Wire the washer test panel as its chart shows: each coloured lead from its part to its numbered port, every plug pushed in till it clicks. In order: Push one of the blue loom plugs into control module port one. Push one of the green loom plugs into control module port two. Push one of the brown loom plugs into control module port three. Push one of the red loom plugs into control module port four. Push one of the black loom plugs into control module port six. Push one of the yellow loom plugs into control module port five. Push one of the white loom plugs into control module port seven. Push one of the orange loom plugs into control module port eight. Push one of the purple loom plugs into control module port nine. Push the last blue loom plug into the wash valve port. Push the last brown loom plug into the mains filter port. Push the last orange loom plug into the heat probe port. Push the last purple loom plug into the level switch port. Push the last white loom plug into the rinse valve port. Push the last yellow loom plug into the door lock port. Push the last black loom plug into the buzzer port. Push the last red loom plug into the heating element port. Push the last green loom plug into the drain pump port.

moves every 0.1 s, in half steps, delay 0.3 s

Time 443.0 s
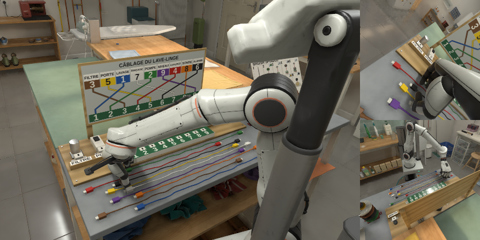C531 R458675434520598508444505583012t524543654i525591657m509562605r486557594l470555585e554558374

R599498557510510494500
R599498557510510494500
R597496556510508494500
R600496558510510494500
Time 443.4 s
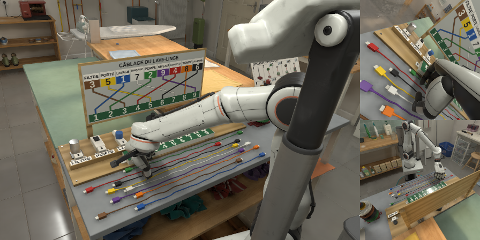C531 R479673446523597512450501586012t524543654i525590657m509562605r486557594l470555585e565556372

R599496557510510494500
R600496558513510493500
R599496557513508493500
R599498557510508494500
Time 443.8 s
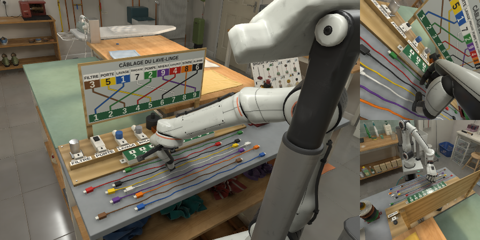C531 R501672459527595517456497590012t524543654i525590657m509562605r486557594l470555585e573555368

R599496557510510494500
R599496557512510495500
R599496557513510493500
R579498544510508494500
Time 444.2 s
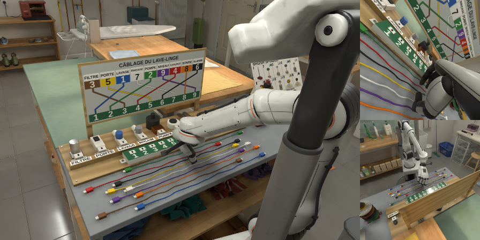C531 R523672472531593521462492592012t524543654i525590657m509562605r486557594l470555585e576555365

R537498520
hold
hold
hold
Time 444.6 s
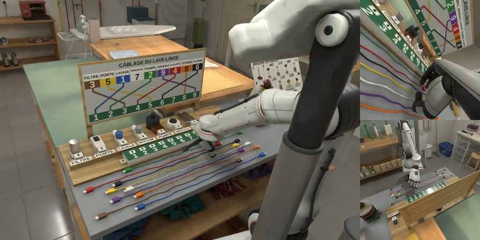C531 R543671484535590525468487594012t524543654i525590657m509562605r486557594l470555585e576555364

hold
R502498501
R502488501e500490500
R500472500e500474500
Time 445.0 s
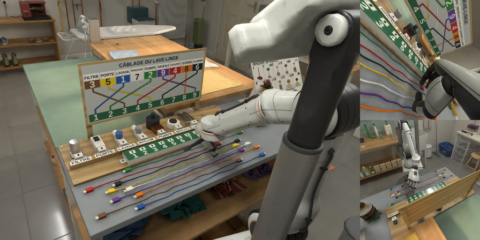C531 R544671484536590525468486594012t524543654i525590657m509562605r486557594l470555585e576555364

R500460500e500462500
R501458498e500458500
R503464499e499462502
R503478499e498476503
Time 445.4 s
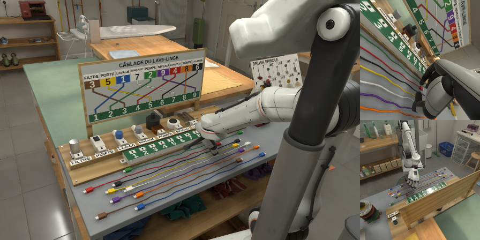C531 R544668484536590526468486594012t524543654i525590657m509562605r486557594l470555585e576553364

hold
R500500500
hold
hold
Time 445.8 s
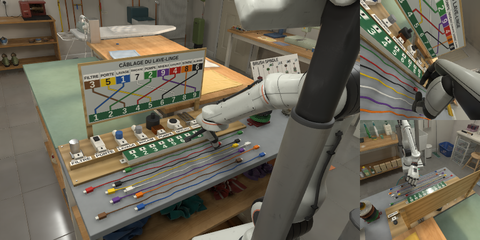C531 R544661484536590526468486594012t524543654i525590657m509562605r486557594l470555585e576545364

hold
B499497501
B497490504
B494480509
B491470513
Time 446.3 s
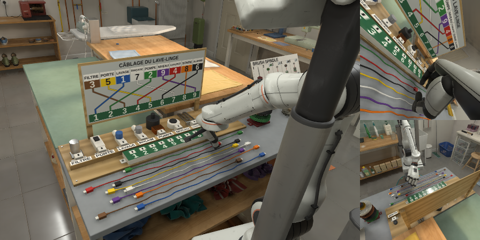C531 R544661484536590526468486594012t524543654i525590657m509562605r486557594l470555585e576545364

B489461516
B487453520
B486447523
B484442525
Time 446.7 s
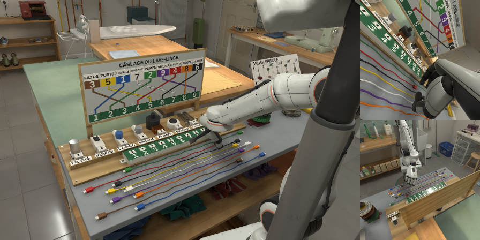C531 R548661484536590526466486593012t524543654i525590657m509562605r486557594l470555585e584545365

R503500499 B483438526
B483437527
B483435528
B483437526
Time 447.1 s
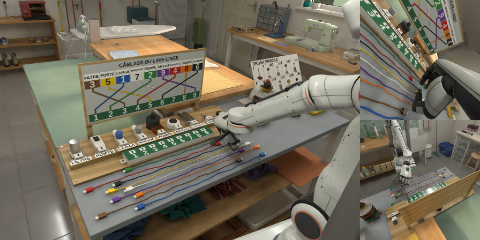C531 R563661484534590529459486590012t524543654i525590657m509562605r486557594l470555585e607545367

B484440525
B485445524
B486451522
B488458518
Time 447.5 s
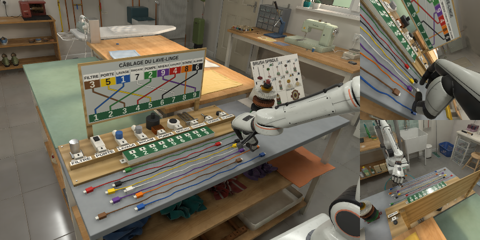C531 R582661484531590532452486587012t524543654i525590657m509562605r486557594l470555585e634545372

B491466514
B493476510
B496486507
hold
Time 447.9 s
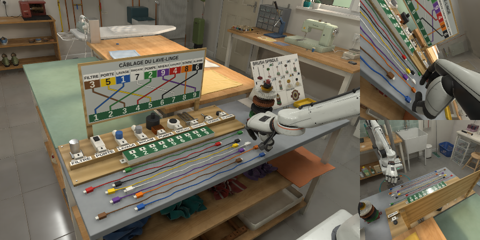C531 R595661486529590533447486584012t524543654i525590657m509562605r486557594l470555585e656545377

hold
hold
hold
R506520506
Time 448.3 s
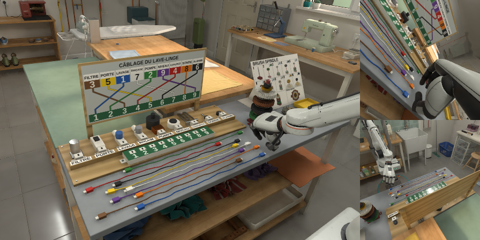C531 R600661487528590534445486582012t524543654i525590657m509562605r486557594l470555585e663545379

R510542510
R513552513
R513548513
R511546511501502501500
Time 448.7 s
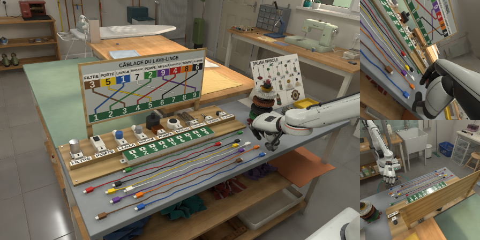C531 R600662487528590534445486582012t524543654i525591657m509562605r486557594l470555585e661545380

R510544510
R507538507
R504530504t500502500i500497500
R503518500t500505500i500495500
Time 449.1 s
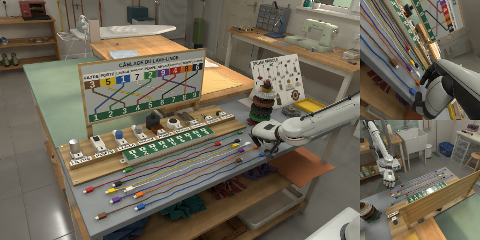C531 R603674490528590533445487583012t524543654i525590657m509562605r486557594l470555585e655545388

R501508499i501495500
R501504499i501495500
Rt501502501i500495500
Ri500495500
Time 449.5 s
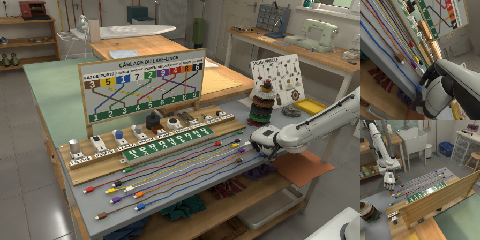C531 R604681491528590534446486583009t523545654i525588657m509562605r486557594l470555585e651546393

Rt502502501i501495500
Rt502499500i501498499l500500499
Rt502502499i501497497m500500497r500501497l500501497
Rt502505498i501495496m500499495r500500496l501500496
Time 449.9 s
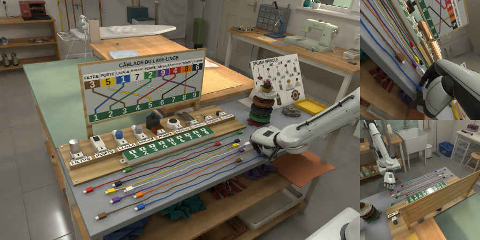C531 R604681491528590534446486583003t523548654i525582657m509562605r486557594l470555585e651546393

Rm500500495r500500496l501501496
Rt502506499i500494498m500500495r500500496l501501496
Rm500500496r500500496l501501496
R501500499500498500500m500500496r500501496l501501497
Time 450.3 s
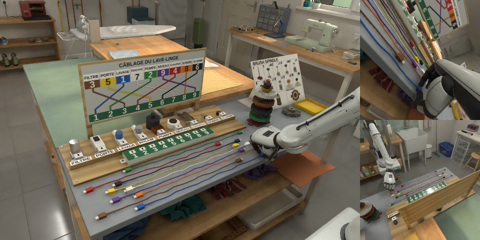C531 R604681491528590533446486583002t523548653i526581656m509562601r486557591l470556582e651546393

R507500493494490494500m500500496r500501496l500501497
R511498486493482487500m500500496r500501496l500501497
R505500486505488477500t502506498m500500496r499501496l500501497
R498504490521498467500t502505498i501495498m500501496r499501497l500501497
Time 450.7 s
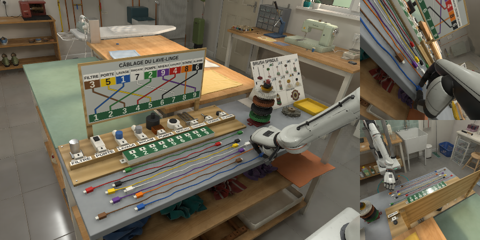C531 R604681491528590534445486582001t523548654i526581656m509562596r486557586l470557577e651546393

R493508493529502461500t501504498i501496498r499502498
R494510494533504460500t501505498i501495498m500502498r500502498l500501499
R494510494533504460500t502506498
R496512496532504459500r500502499
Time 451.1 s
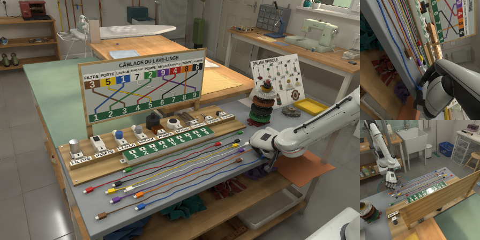C531 R605680489542580542437493577002t524548654i526581656m509563590r486558581l469559573e649546393

R496514496532504459500i501494498
R497514497532504459500i501494497
R499514496531504460500
R500514497529504461500
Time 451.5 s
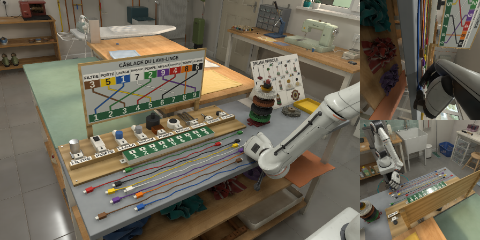C531 R605680489561556555437492577003t523548653i526581656m509564589r486560580l469559572e632552401

R501512499519502474500
hold
R503512500504502487500
hold
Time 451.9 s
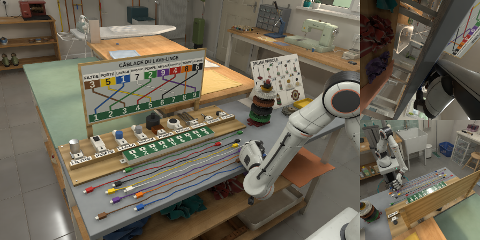C531 R605679489574522563437491577003t523549654i526581656m509564589r486561580l469560572e610565407

R503506500503500489500t503508497i502491496m500499501
R503486500494500497500t504515494i503484492m500499502r500499502l501499502
R504462501487498507500t505523489i505478487r500499501l501499501
R493448507482498519500t504524488i505478486r499500500
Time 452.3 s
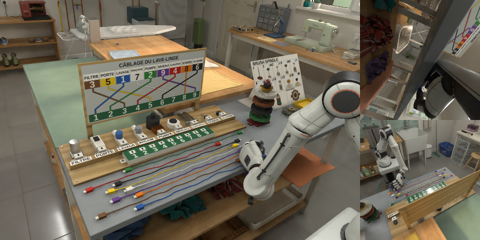C531 R605679489574523563437491577002t522549653i526581656m509564589r486561580l469560572e610565407

R471446519475498529500t504525488i505476486m500501499l500501499
R441452532472500534500r500501498
R417462542474500533500i505476485
R402470549476500530500
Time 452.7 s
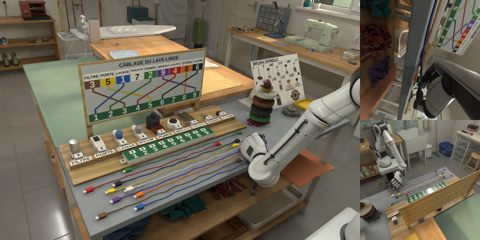C531 R604674489571535561437493577002t523549654i526580656m509563591r486560581l469559573e623556402

R400474551476500530500
R397474537478498531500
R402476506479498533500
R401478476479498533500
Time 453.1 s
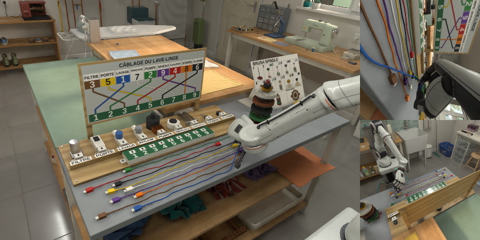C531 R587667497560562551439494579002t522549654i526580657m509564590r486561580l469560572e632552400

R402480458481498531500
R399482446479500533500
R403484445478500531500
R403484445478500531500
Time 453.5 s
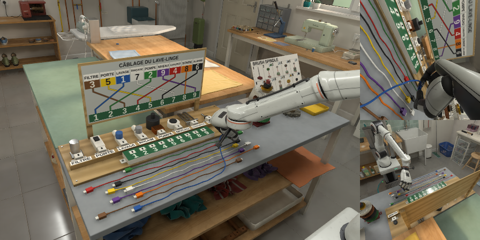C531 R560663498541583537440494580002t522549654i526580657m509564590r486561579l469560572e630553402

R404484443478500531500
R406484445478500531500
R402484443476500533500
R402486443478500531500
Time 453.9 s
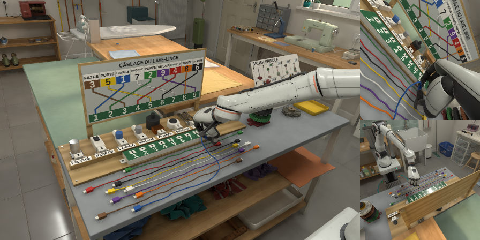C531 R536660486522595523442493581002t522549654i526580657m509564590r486561579l469560572e627553400

R402486443478500531500
R406488448478500529500
R409490456479500527500
R412494467483500523500
